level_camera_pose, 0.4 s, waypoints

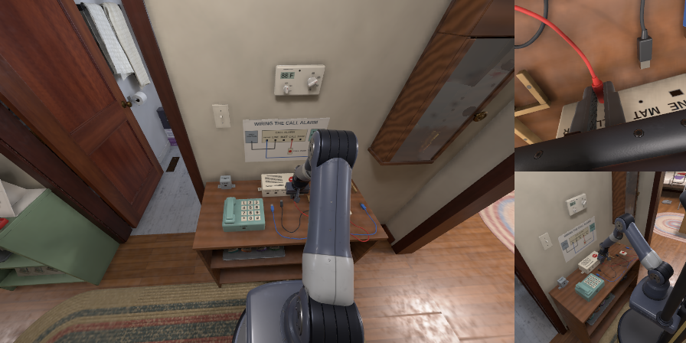R 197 741 575, -1 98 21, -100 0 -5, 11. Base. Head -3 44. Camera 788, 0 69 72, 100 0 0
R549685394499598521400500495011 B500500500 E500500

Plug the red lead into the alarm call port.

R549686396499598521400500495000
